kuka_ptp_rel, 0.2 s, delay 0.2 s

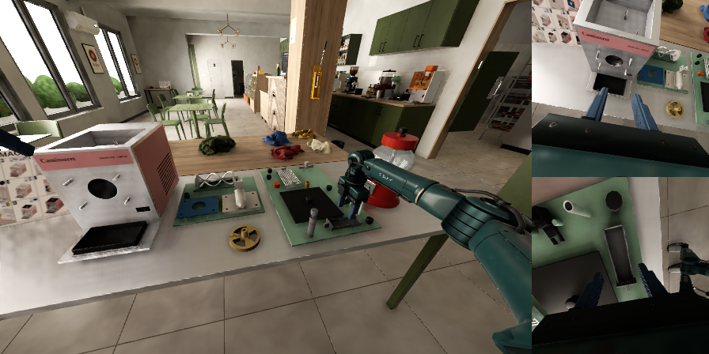R joints 74 48 -71 57 -103 90 98, 565 -424 84, 0 0 -100, -100 1 0, 62. L joints 147 68 -120 100 -86 76 30, 510 380 412, 64 0 -77, 0 -100 0, 43. Torso joints 378. Base. Camera 118 -18 531, 85 -18 -50, -20 -98 0

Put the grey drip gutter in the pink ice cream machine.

R: PTP_REL {A1 -1.69, A2 -0.50, A3 -0.49, A4 -0.67, A5 -0.58, A6 -2.06, A7 -0.04}
R: GRIP(53.8)
L: PTP_REL {A1 0.05, A2 0.10, A3 0.01, A4 0.07, A5 -0.02, A6 0.04, A7 -0.02}
